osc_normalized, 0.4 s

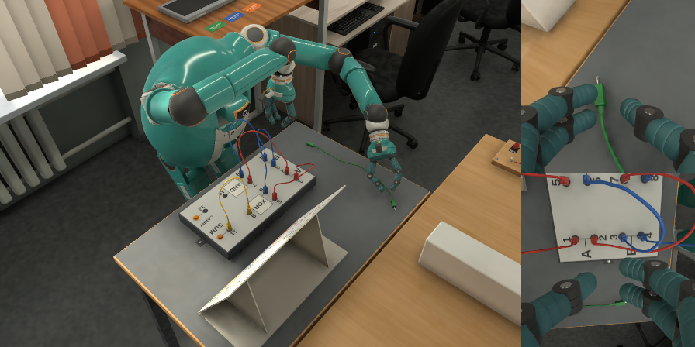R 383 -64 263, -6 -2 -100, -99 13 5, 17, tips 0 -18 145, 12 17 147, -12 16 146. L 705 62 48, 53 -58 -62, -84 -40 -35, 18, tips 0 18 146, 12 -16 147, -12 -17 147. Base. Camera 992 -930 1109, -44 55 -71, 81 58 -5

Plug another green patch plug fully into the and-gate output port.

[0.000, 0.000, 0.000, 0.000, 0.000, 0.000, 0.73, 0.000, 0.000, 0.000, 0.000, 0.000, 0.000, 0.000, 0.000, 0.000, 0.168, -0.086, -0.097, -0.002, -0.008, -0.126, 0.72, 0.000, 0.000, 0.000, 0.000, 0.000, 0.000, 0.000, 0.000, 0.000, 0.000, 0.000, 0.000]
